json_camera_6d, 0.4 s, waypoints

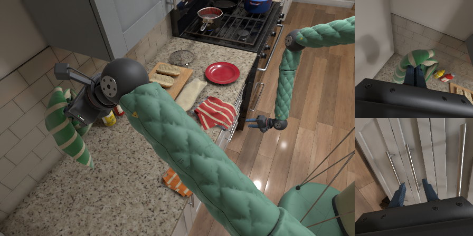R 496 36 1592, -73 1 68, -48 -71 -51, 44. L -258 -19 545, -78 23 59, 23 -76 61, 4. Base. Camera 1366, -8 -64 -76
{"right": {"position": [0.496, 0.036, 1.592], "rotation": [-0.483, 0.700, -0.526, -0.481, -0.714, -0.509], "gripper": 0.044}, "left": {"position": [-0.258, -0.019, 0.545], "rotation": [-0.584, -0.608, -0.538, 0.232, -0.760, 0.607], "gripper": 0.004}, "base": [0.000, 0.000, 0.000]}

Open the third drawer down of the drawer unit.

{"right": {"position": [0.424, 0.038, 1.660], "rotation": [-0.455, 0.708, -0.539, -0.469, -0.706, -0.531], "gripper": 0.038}, "left": {"position": [-0.258, -0.018, 0.545], "rotation": [-0.583, -0.608, -0.538, 0.234, -0.760, 0.606], "gripper": 0.001}, "base": [0.000, 0.000, 0.000]}
